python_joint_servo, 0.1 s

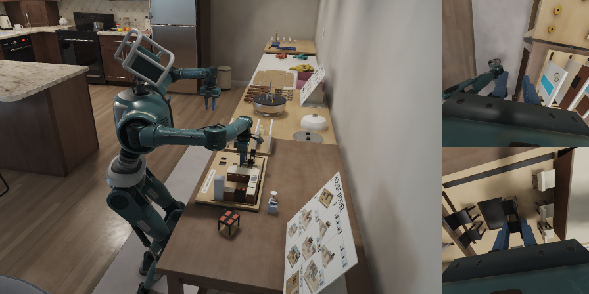R joints 93 18 -101 82 -85 81 79, 498 -44 57, 0 1 -100, -26 -97 -1, 24. L joints 126 80 -109 119 -77 102 -69, 350 361 188, -1 1 -100, 95 -32 -1, 30. Torso joints 371. Base. Camera 300 -1437 855, 6 89 -46, 100 -6 1
right.servo_j([1.631, 0.309, -1.755, 1.439, -1.483, 1.406, 1.378])
right.gripper.move(0.024)
left.servo_j([2.200, 1.395, -1.910, 2.084, -1.346, 1.777, -1.208])
left.gripper.move(0.030)
torso.move(0.371)
base.move(0.000, 0.000, 0.000)

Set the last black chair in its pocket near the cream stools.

right.servo_j([1.626, 0.305, -1.759, 1.434, -1.488, 1.403, 1.377])
right.gripper.move(0.018)
left.servo_j([2.200, 1.393, -1.910, 2.081, -1.345, 1.776, -1.209])
